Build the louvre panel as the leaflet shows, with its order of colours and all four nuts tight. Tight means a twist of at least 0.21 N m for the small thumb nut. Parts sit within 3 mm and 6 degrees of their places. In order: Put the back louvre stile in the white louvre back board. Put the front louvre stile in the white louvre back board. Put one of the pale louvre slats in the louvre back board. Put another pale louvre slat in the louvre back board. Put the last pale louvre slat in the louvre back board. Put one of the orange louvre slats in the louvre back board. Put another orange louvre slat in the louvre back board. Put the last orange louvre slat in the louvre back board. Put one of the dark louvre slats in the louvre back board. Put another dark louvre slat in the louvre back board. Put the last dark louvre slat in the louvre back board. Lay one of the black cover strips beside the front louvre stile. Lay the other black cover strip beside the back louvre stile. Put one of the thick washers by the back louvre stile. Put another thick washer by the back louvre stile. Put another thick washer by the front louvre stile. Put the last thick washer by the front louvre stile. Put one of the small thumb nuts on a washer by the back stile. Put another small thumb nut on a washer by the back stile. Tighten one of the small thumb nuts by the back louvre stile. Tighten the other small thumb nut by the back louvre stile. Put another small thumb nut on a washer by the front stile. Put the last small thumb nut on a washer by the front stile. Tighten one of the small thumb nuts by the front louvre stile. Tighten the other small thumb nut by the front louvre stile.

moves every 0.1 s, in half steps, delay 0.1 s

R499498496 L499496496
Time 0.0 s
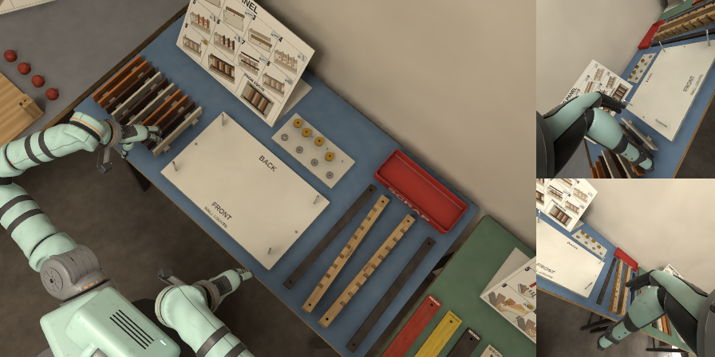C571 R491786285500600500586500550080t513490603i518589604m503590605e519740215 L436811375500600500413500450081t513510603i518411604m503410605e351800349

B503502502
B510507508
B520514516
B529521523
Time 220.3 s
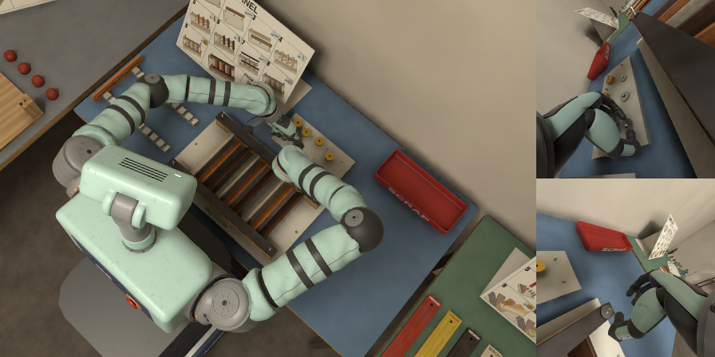C571 R552841354500600500594500466019t514517591i514561591m505536562e558756308 L531870407500600500406500534011t514477590i514444591m506464563e438811414

Lt500498500i500504500
Lt500501500i500500501
Lt500499499i500502499m500500499
Lt500498499i500503499m500500498
Lt500496499m500500497
Li500504499
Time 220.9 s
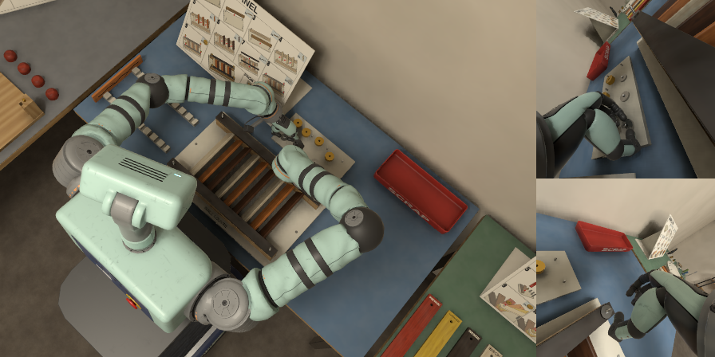C571 R552841354500600500594500466019t514517591i514561591m505536562e558756308 L531870407500600500406500534009t514477590i515447591m506464562e438811414

Li501504499m500500497
hold
hold
L500492498
L498482498
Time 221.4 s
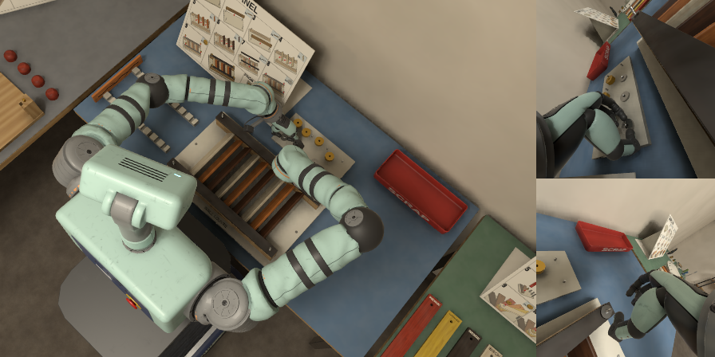C571 R552841354500600500594500466019t514517591i514561591m505536562e558756308 L531869407500600500406500534009t514476590i515447591m506464558e438811414

L498468498t500496498i500505498m500500499e502480508
L498456498e502472510
L498440498t501494498i501507497m500500498e500468512
L498424498
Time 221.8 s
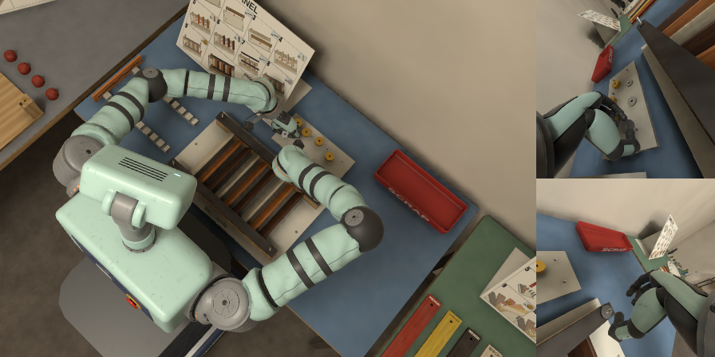C571 R552841354500600500594500466019t514517591i514561591m505536562e558756308 L531862407500600500406500534008t514476590i515447592m506464557e438807416

L492418500t501493498i502508497m500500498
R500496498 L482422502498500500500t500492497m500500498
L458442506
L435464511
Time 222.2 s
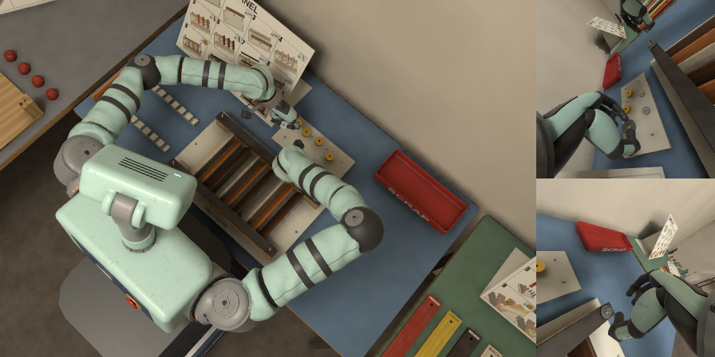C571 R552841354500600500594500466019t514517591i514561591m505536562e558756308 L528846408501600500406501534008t514476591i516448592m506464555e435798420

L419484514i500508496m500499498
L415494515
L413498516
L413500516
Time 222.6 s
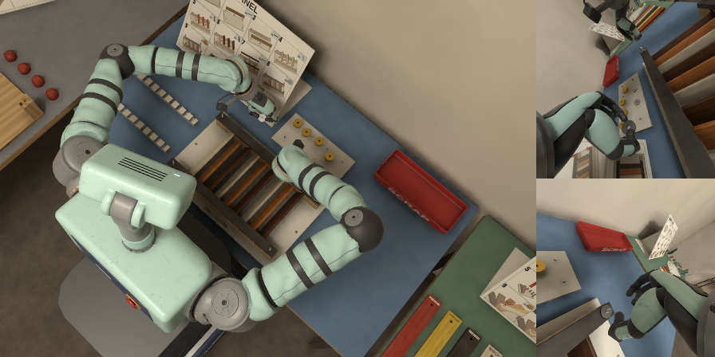C571 R552841354500600500594500466019t514517591i514561591m505536562e558756308 L511843411501600500406501534009t514477591i515448592m506463553e419795425

L415500515
L415500515
L421502514
L431506512t501491495
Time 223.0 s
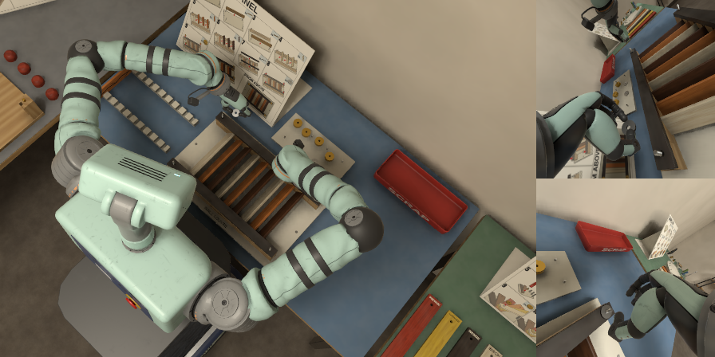C571 R552841354500600500594500466019t514517591i514561591m505536562e558756308 L492843415501600500406501534009t514477591i515448592m506463553e400792426

L456516505
L482522502
L496514499
L500502498
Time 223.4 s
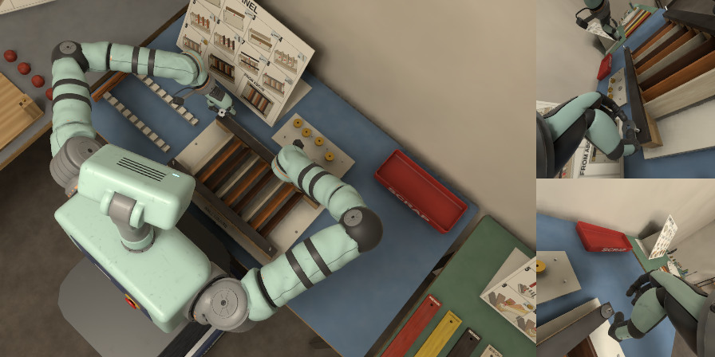C571 R552841354500600500594500466019t514517591i514561591m505536562e558756308 L484847416501600500406501534009t515476591i515447592m506463553e391792425

hold
hold
L499500496
L501504494
L501506496
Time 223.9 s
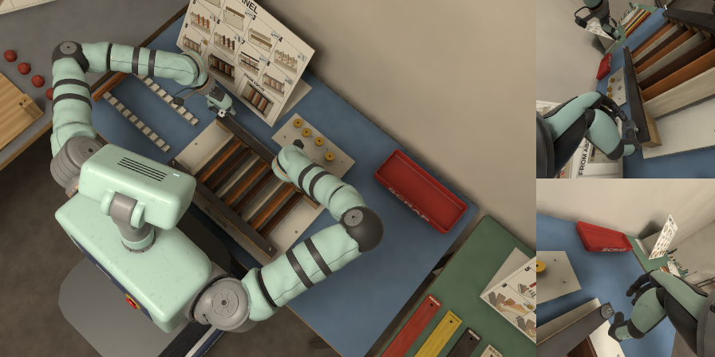C571 R552841354500600500594500466019t514517591i514561591m505536562e558756308 L484847416500600500406500534009t515476591i515447592m506463553e391793424

L500508498
L500510498
L499510496
L499514496
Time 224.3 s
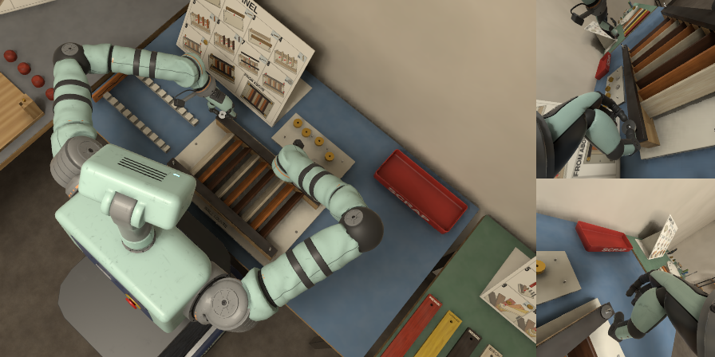C571 R552841354500600500594500466019t514517591i514561591m505536562e558756308 L485850416500600499406500534009t515476591i515447592m506463553e391794424

L499516496t500494497i501506497
L499510496t500498499i500502499
Lt500501500i500499500
Lt500502500
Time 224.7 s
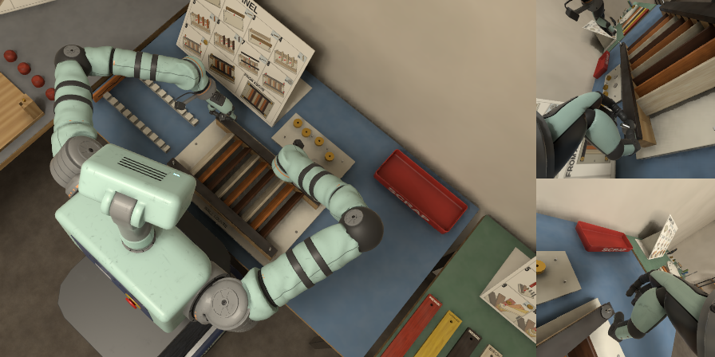C571 R552841355500600500594500466019t514517591i514561591m505536562e558756308 L485853416500600499406501534009t514476591i515447592m506463553e392796424

Lt500503500i500498500
Lt500503500i500497500
Lt499506500i499492500m500501504
Lt499504500m500500505
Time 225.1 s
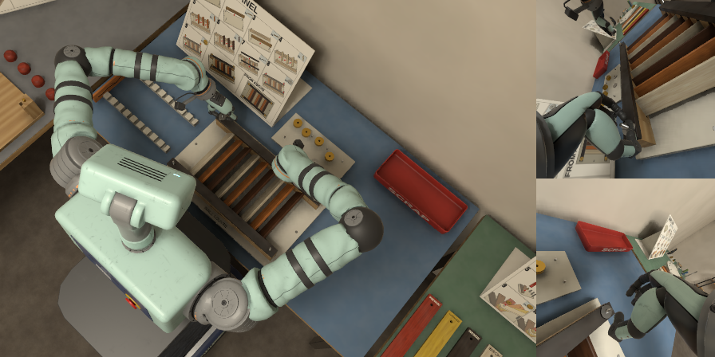C571 R552841354500600500594500466019t514517591i514561591m505536562e558756308 L485853416500600499406500534012t514479591i515445592m506463553e392796424

Lm500500506
Lm500500505
Lm499500504
Lm499500503
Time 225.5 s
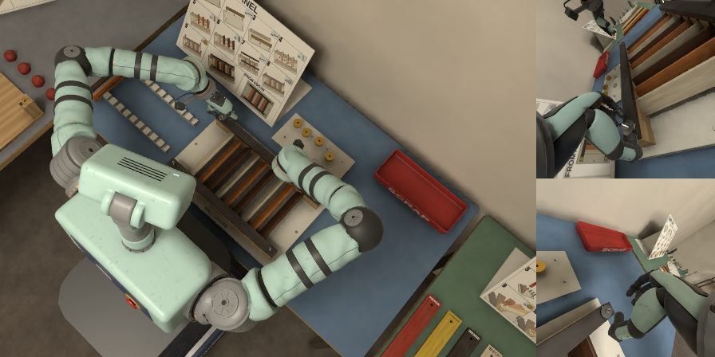C571 R552841354500600500594500466019t514517591i514561591m505536562e558756308 L485853416500600500406500534020t513483591i514438592m506463559e392796424

hold
Lm500500501
hold
R500496498 L500494498
R499492504 L500486498
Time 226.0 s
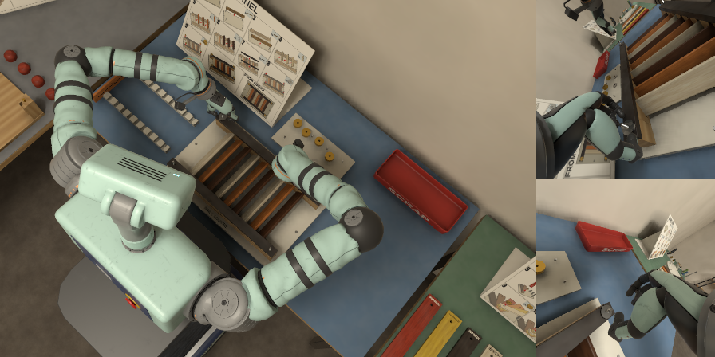C571 R552841354500600500594500466019t514517591i514561591m505536562e558756308 L485853416500600500406500534020t513483591i514438592m505463562e392796424

R499486516 L500476498
R503490542 L500458498
R504496569 L500446498
R504498581 L500454498
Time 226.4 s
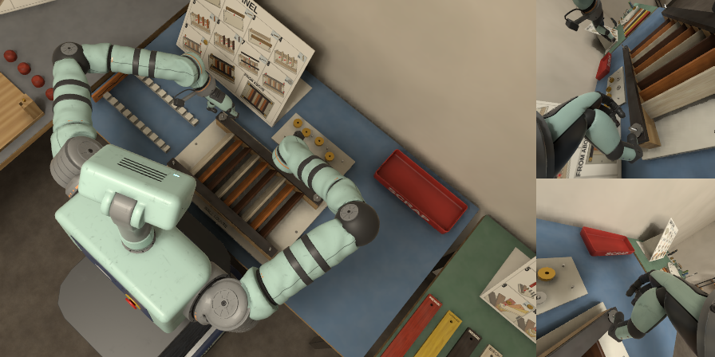C571 R553840362500600500594500466019t514517591i514561591m505536562e557756312 L485847416500600500406500534020t513483591i514438592m505463562e391793424

R505496583 L500468498
R503496567 L500482498
R502498549
R501508543
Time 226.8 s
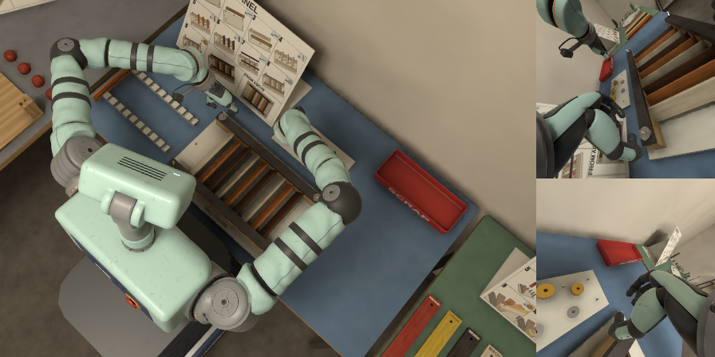C571 R553840378500600499594500466019t514517591i514561591m505536562e549759323 L485841416500600500406500534020t513483591i514438592m505463562e391789425

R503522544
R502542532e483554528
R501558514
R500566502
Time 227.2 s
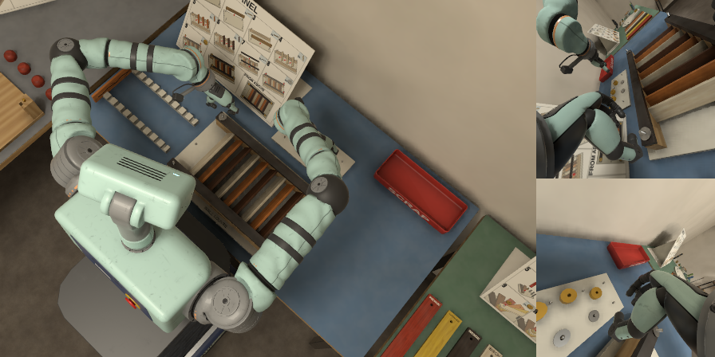C571 R554847387500600500594500466019t514517591i514561591m505536562e545767329 L485841416500600500406500534020t513483591i514438592m505463562e391789425

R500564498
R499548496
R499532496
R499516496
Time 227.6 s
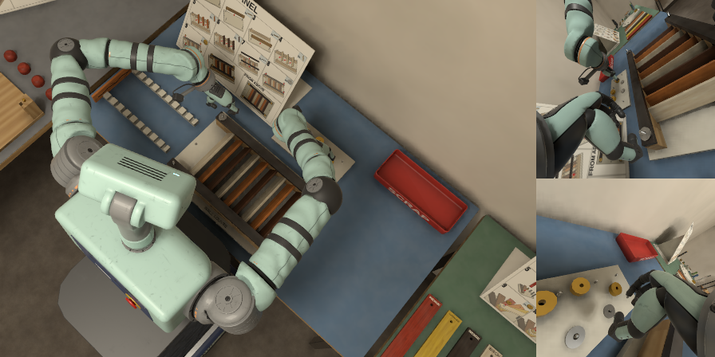C571 R554860387500600500594500466019t514517591i514561591m505536562e543777332 L485841416500600500406500534020t513483591i514438592m505463562e391789425

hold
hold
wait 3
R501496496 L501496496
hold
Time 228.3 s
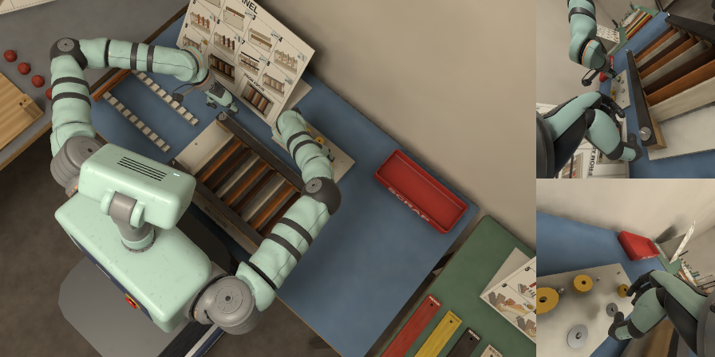C571 R554861387500600500594500466019t514517591i514561591m505536562e543779332 L485841416500600499406500534020t513483591i514438592m505463562e391789425

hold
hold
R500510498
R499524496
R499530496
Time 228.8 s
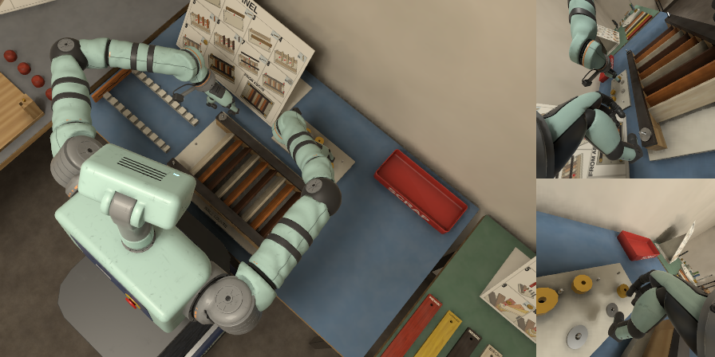C571 R554862387500600500594500466019t514517591i514561591m505536562e543780332 L485841416500600500406500534020t513483591i514438592m505463562e391789425

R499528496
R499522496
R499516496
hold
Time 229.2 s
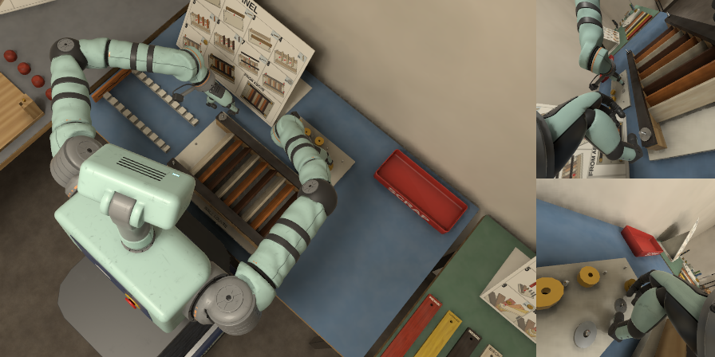C571 R553868387500600500594500466019t514517591i514560590m505536562e541784333 L485841416500600500406501534020t513483591i514438592m505463562e391789425

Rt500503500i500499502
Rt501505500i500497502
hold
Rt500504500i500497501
